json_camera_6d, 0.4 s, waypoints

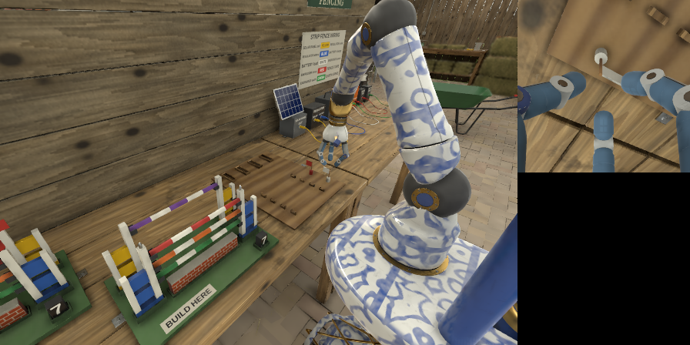R 275 -45 942, 0 85 53, -74 -36 57, 34, tips 0 -25 147, 22 12 147, -22 12 146. Base. Camera 1407, 0 -85 -53
{"arm": {"position": [0.275, -0.045, 0.942], "rotation": [-0.675, 0.389, -0.627, -0.737, -0.360, 0.572], "gripper": 0.034, "thumb": [0.000, -0.025, 0.147], "index": [0.022, 0.012, 0.147], "middle": [-0.022, 0.012, 0.146]}, "base": [0.000, 0.000, 0.000]}

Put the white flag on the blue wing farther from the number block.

{"arm": {"position": [0.273, 0.018, 0.972], "rotation": [-0.675, 0.392, -0.625, -0.738, -0.361, 0.570], "gripper": 0.034, "thumb": [0.000, -0.025, 0.147], "index": [0.022, 0.012, 0.147], "middle": [-0.022, 0.012, 0.147]}, "base": [0.000, 0.000, 0.000]}
